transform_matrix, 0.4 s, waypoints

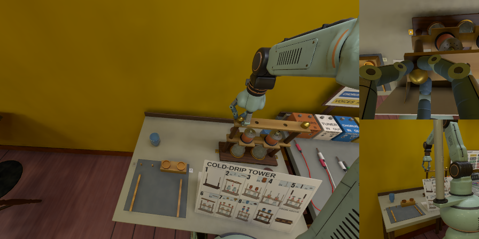R 444 8 1045, 1 0 -100, -55 -83 0, 19, tips 0 -17 145, 15 -3 144, -10 17 145. Base. Head 6 52. Camera 49 217 1516, 61 6 -79, 10 -99 0
matrix: 0.834 -0.552 0.006 0.444 -0.552 -0.834 -0.002 0.008 0.006 -0.001 -1.000 1.045; gripper: 0.019; thumb: 0.000 -0.017 0.145; index: 0.015 -0.003 0.144; middle: -0.010 0.017 0.145
base: 0.000 0.000 0.000
head: 0.104 0.908

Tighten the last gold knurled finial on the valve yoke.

matrix: 0.835 -0.550 0.004 0.441 -0.550 -0.835 -0.002 0.009 0.005 -0.001 -1.000 1.045; gripper: 0.026; thumb: 0.000 -0.020 0.145; index: 0.017 0.001 0.144; middle: -0.015 0.019 0.145
